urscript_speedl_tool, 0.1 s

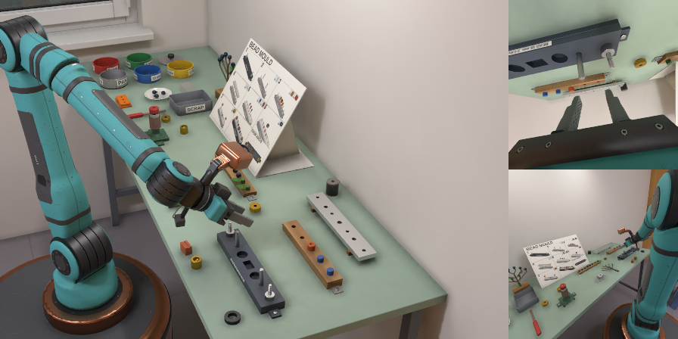R -14 947 1334, 73 61 31, -40 1 92, 44. Camera 1050, 1 52 85, 100 -1 0

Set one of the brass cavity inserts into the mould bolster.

speedl(in_tool([-0.037, 0.265, 0.063, -0.52, 0.02, -0.38]), a=5)
rq_move(154)
